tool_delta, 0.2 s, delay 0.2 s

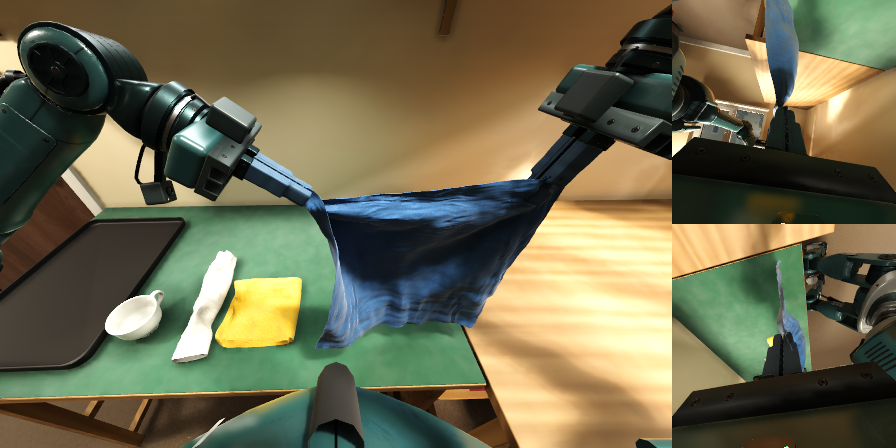R 235 147 235, -30 95 -2, 3 -1 -100, 2. L -44 151 240, 81 58 0, 1 -1 100, 2. Base. Head 0 40. Camera 1310, 0 64 77, 100 0 0

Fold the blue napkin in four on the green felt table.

R500500500500500500502 L500500499500500500498 B500500500
